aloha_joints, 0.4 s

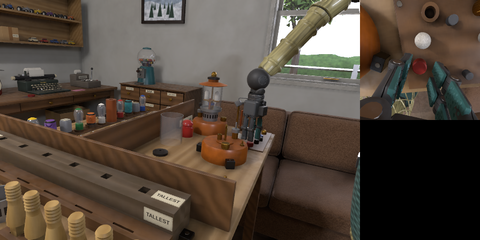R joints 148 25 19 127 -53 -40 57, 576 -204 49, -1 0 -100, -14 -99 0, 38. Torso joints 507. Camera 170 701 358, 64 -72 -27, -73 -68 5
[2.590, 0.441, 0.328, 2.225, -0.919, -0.702, 1.003, 0.34, 0.507]

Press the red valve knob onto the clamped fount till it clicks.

[2.585, 0.427, 0.323, 2.228, -0.927, -0.688, 1.013, 0.34, 0.507]
